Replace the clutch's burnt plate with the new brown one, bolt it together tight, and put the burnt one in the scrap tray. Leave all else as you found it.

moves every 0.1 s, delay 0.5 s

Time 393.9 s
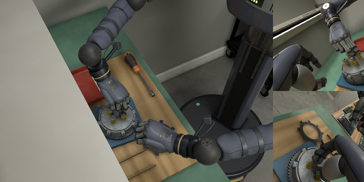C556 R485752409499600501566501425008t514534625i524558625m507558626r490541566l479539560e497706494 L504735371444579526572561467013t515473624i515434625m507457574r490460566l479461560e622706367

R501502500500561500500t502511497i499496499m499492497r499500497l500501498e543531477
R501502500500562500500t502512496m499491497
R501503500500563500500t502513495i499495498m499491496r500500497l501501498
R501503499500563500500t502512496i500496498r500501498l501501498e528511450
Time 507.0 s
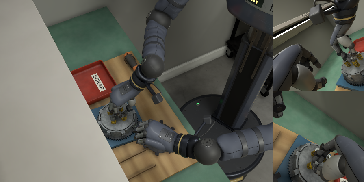C556 R489752400500600500402500481005t514537624i524555625m507559625r490541557l478541552e523727483 L504735371444579526572561467013t515473624i515434625m507457574r490460566l479461560e622706367

R499499500500443500500m500501500e468492552
R500499501499439500500t501499500i500503500r500500502l501500502
R500499501499439500500r500500504l501499504
R500498500499439499500t501498501r500499503l500499503
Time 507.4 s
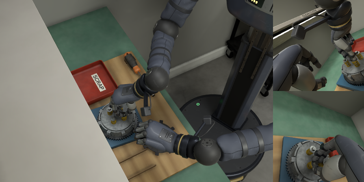C556 R489752400500600500401500512008t513535624i524557625m507561626r490541558l478541552e527727474 L504735371444579526572561467013t515473624i515434625m507457574r490460566l479461560e622706367

R500498500499441499500r500500502
R499498500498446499500t501499501r500500502l500500502
R499498499498449499500i500501500r500500502
R498498499499449499500r500500502
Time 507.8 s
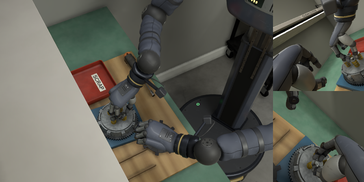C556 R489752400500600502421501439014t513533624i524560625m507563626r490541558l478540553e515724493 L504735371444579526572561467013t515473624i515434625m507457574r490460566l479461560e622706367

R498499500499449499500r500500502l500500502
R499499499499446499500r500500502
R501499499499443500500t500503500m500498500r500500502l501500502
R501500499499449500500t500506500i500496501m500495500
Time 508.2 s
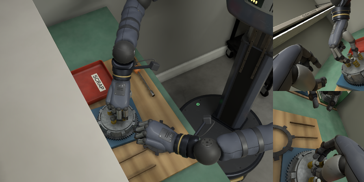C556 R490752401500600502493502400017t514531624i524562625m507563625r490541562l478539556e501712502 L504735371444579526572561467013t515473624i515434625m507457574r490460566l479461560e622706367

R501502499500462500500t500506500m500495500
R500502500500486500500t500501500i500495500m500495500
R500501500500510500500t499504498i500499499m500499499
R500502501500534500500t499509497i499498499m500498499r500500499l500500499
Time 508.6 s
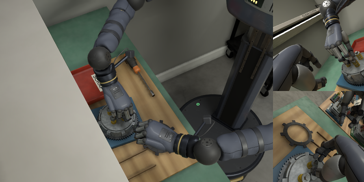C556 R489752401500600501564501423017t515531625i524563625m507563625r490541565l478539559e496705491 L504735371444579526572561467013t515473624i515434625m507457574r490460566l479461560e622706367

R500502501500551501500t500515495i499496498m499495497r500500497l500500497e500514550
R501501501500556500500t501516495i499495498
R501501500500554500500m499494497r500500497l501500497e509515542
R501502500500552500500m500493497r500500497l501501498
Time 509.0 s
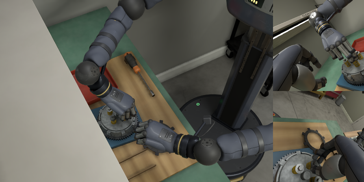C556 R489752400500600500594500466010t516534625i524559626m507558626r490541566l479539560e496700476 L504735371444579526572561467013t515473624i515434625m507457574r490460566l479461560e622706367

R501502499500552500500l501501498
R501502499499552500500r500500497l500500498
R501502499499554501500e525527499
R501502499500557501500r500500497l500500498
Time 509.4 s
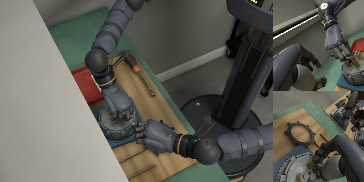C556 R489752401500600501556501417006t514537624i523557624m506559625r490541564l479539557e496705493 L504735371444579526572561467013t515473624i515434625m507457574r490460566l479461560e622706367

R501502499500559500500
R500502499500561500500
R500502499500562500500t503513496r499501498l500501498
R500501500500561500500
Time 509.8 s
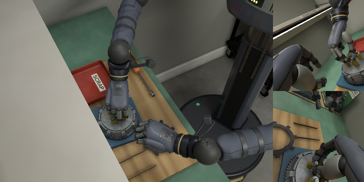C556 R489752400500600501485501401006t514537624i523556624m506559625r490541560l479540555e501711503 L504735371444579526571561467013t515473624i515434625m507457574r490460566l479461560e622706367

R500501500500551501500e525503453
R500501500501538501500i499496499r500502499l500501499
R500501500501522500500
R500501500500509500500
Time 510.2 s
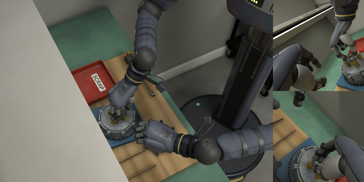C556 R489752400501600500416500445006t514537624i523557624m506559625r491540558l479540553e515724492 L504735371444579526572561467013t515473624i515434625m507457574r490460566l479461560e622706367

Ri499494498
hold
Rt502511497i499495499
Rt501505499i500498500m500497499
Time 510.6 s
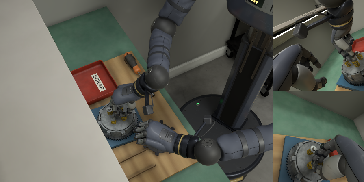C556 R489752400500600500401500515006t514538624i523557624m506560626r490542556l478541551e526726474 L504735371444579526571562467013t515473624i515434625m507457574r490460566l479461560e622706367

Rt500499500i500501500m500501500
R500500500500491500500t500498500i500502500m500502500
R499499500500479500500t500497500i500504500m500504500
R499499500499463500500t500496500i500504500m500504500
R499499501499449500500i500502500m500502500e473496549
R500499501499441500500t500497500r500499502l500499501
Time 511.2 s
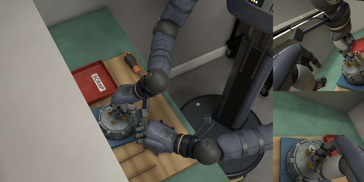C556 R489752400500600500403500523006t515538624i523557625m506560626r490543556l478542550e527726471 L504735371444579526572561467013t515473624i515434625m507457574r490460566l479461560e622706367

R500499501500439500500i500501500m500499499r500498506l501498505
R500499500499439500500t500498500r500499505l500498504
R500499500499441499500r500499503l501498506
R499499500499444499500r500500502
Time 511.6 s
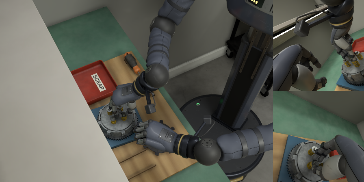C556 R489752400500600500400500493012t515535624i524561625m506564626r490543556l478542550e523727479 L504735371444579526572562467013t515473624i515434625m507457574r490460566l479461560e622706367

R499498500499447499500r500500502l501500504
R499498500499449499500t501500500r500500502l500500502e477474493
R499498500499449499500r500500502
R499499499499449499500r500500502l500500501
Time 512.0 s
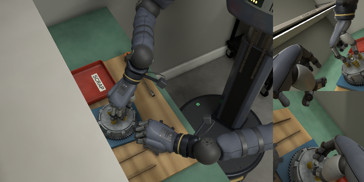C556 R489752400500600501441501419016t514532624i523562625m506563625r490541560l478540554e509720498 L504735371444579526572561467013t515473624i515434625m507457574r490460566l479461560e622706367

R500499499499446499500r500500502
R500499499499443500500t500503500i500498500m500497500r500499502
R500500499499451500500t500505500i500497500m500496500
R501502499500465500500i500496500m500496500
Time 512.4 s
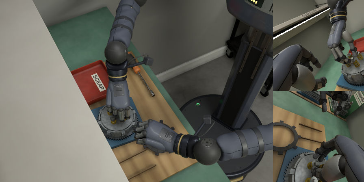C556 R489752401500600502516502401017t514531624i523562625m506563625r490541563l479539559e498708501 L504735371444579526572561467013t515473624i515434625m507457574r490460566l479461560e622706367

R500502500500490500500t500505500i500496500m500495500
R500501501500515500500t499500500i500496500
R500502501501538501500t499505499i500501500m500500499r500500499l500500499
R500502501501553501500t501510497i499499499m500498498r500500498l500500498
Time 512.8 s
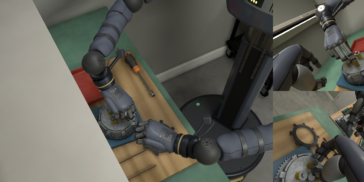C556 R489752401500600500581500441016t515531624i523562625m506563625r490541565l479539560e495702485 L504735371444579526572561467013t515473624i515434625m507457574r490460566l479461560e622706367

R501502501500558500500t502514495i499497498m500496497r500500497l501500497
R502501500499556500500m499494497r500500497e516523541
R502501500499554500500i500495499m499493497r500500497l501501497
R502501500499553500500t503512496m499492497r500500497e521522519
